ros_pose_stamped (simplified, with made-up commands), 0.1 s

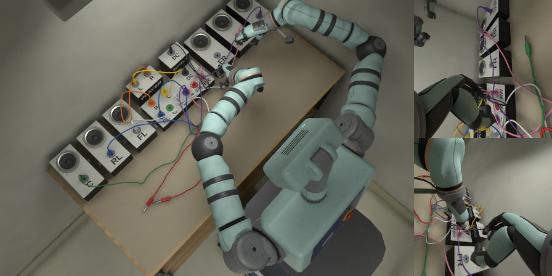R 563 -298 231, 16 20 -97, 61 75 26, 12, tips 14 22 91, 14 57 91, 6 37 62. L 570 -174 131, 30 41 -86, -83 55 -3, 12, tips 15 -22 91, 15 -57 91, 5 -37 62. Base. Camera 132 350 1421, 23 -24 -94, -73 -68 0
right_pose: {position: {x: 0.5626, y: -0.2982, z: 0.2313}, orientation: {x: 0.330, y: 0.935, z: 0.124, w: 0.043}}
right_gripper: {position: 0.0121}
right_thumb: {thumb_x: 0.0143, thumb_y: 0.0221, thumb_z: 0.0909}
right_index: {index_x: 0.0143, index_y: 0.0568, index_z: 0.0914}
right_middle: {middle_x: 0.0056, middle_y: 0.0367, middle_z: 0.0622}
left_pose: {position: {x: 0.5698, y: -0.1739, z: 0.1311}, orientation: {x: -0.459, y: 0.848, z: 0.114, w: 0.238}}
left_gripper: {position: 0.0122}
left_thumb: {thumb_x: 0.0145, thumb_y: -0.0222, thumb_z: 0.0906}
left_index: {index_x: 0.0146, index_y: -0.0573, index_z: 0.0913}
left_middle: {middle_x: 0.0047, middle_y: -0.0367, middle_z: 0.0624}
base: {forward: 0.0000, left: 0.0000, turn_left: 0.000}

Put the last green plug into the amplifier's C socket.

right_pose: {position: {x: 0.5627, y: -0.2982, z: 0.2311}, orientation: {x: 0.330, y: 0.935, z: 0.124, w: 0.043}}
right_gripper: {position: 0.0125}
right_thumb: {thumb_x: 0.0146, thumb_y: 0.0216, thumb_z: 0.0907}
right_index: {index_x: 0.0143, index_y: 0.0575, index_z: 0.0915}
right_middle: {middle_x: 0.0056, middle_y: 0.0367, middle_z: 0.0621}
left_pose: {position: {x: 0.5649, y: -0.1859, z: 0.1227}, orientation: {x: -0.497, y: 0.845, z: 0.088, w: 0.178}}
left_gripper: {position: 0.0121}
left_thumb: {thumb_x: 0.0146, thumb_y: -0.0215, thumb_z: 0.0904}
left_index: {index_x: 0.0146, index_y: -0.0571, index_z: 0.0913}
left_middle: {middle_x: 0.0052, middle_y: -0.0366, middle_z: 0.0619}
base: {forward: -0.0001, left: 0.0000, turn_left: 0.000}
